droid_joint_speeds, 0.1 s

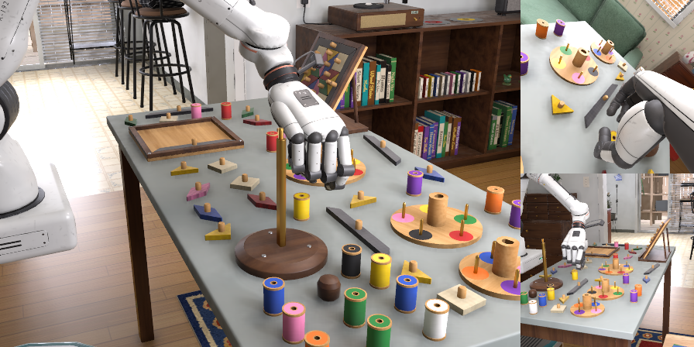R joints 14 20 107 -66 56 86, 601 -257 816, 1 -3 -100, 17 -99 3, 13, tips 24 42 155, 24 92 157, 9 62 105, -14 57 94, -30 56 85. Torso joints 382. Base. Camera 98 -1131 1246, 37 85 -37, 91 -41 -1

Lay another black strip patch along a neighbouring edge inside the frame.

[0.28, 0.35, -0.52, 0.01, 0.17, -0.16, 0.91, 0.000, 0.000, 0.000, 0.000, 0.000, 0.000, 0.000, 0.000, 0.000, 0.000, 0.000, 0.000, 0.000, 0.000, 0.000, 0.000, 0.000, 0.000, 0.00]
